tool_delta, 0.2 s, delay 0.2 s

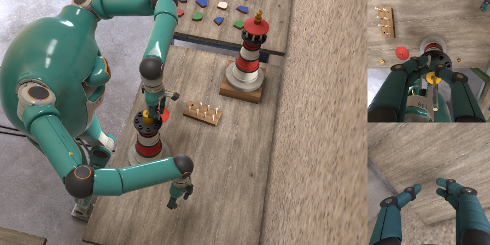R 45 1371 640, 0 100 0, 57 0 82, 30, tips 0 -24 145, 12 23 146, -12 23 147. L -39 1196 887, 6 100 4, -31 6 -95, 0, tips 0 9 145, 12 -9 148, -12 -6 146. Base. Camera 1504, 4 82 58, 100 -4 0

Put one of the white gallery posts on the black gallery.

R500500500500500500499t500500500i500500500m500500500 L500500495500500500508t500505500i500495500m500495500 B500500500
